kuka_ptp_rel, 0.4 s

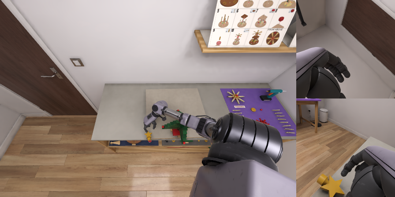R joints -8 27 84 70 -69 -55, 324 -320 92, -25 24 -94, 70 72 0, 26, tips 15 18 124, 23 75 125, 5 44 74, -11 40 66, -27 38 59. L joints -14 9 135 0 -40 0, 478 295 445, 69 8 -72, -73 12 -67, 42, tips 15 -18 124, 23 -76 125, 5 -75 125, -13 -76 122, -34 -76 109. Torso joints 745. Base. Head -60 58. Camera 194 -60 994, 27 -46 -84, -87 -50 0

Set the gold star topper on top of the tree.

R: PTP_REL {A1 0.35, A2 -2.71, A3 -2.57, A4 -3.80, A5 6.26, A6 11.80}
R: GRIP(26.0)
L: PTP_REL {A1 0.07, A2 -0.11, A3 -0.03, A4 0.03, A5 -0.03, A6 -0.11}
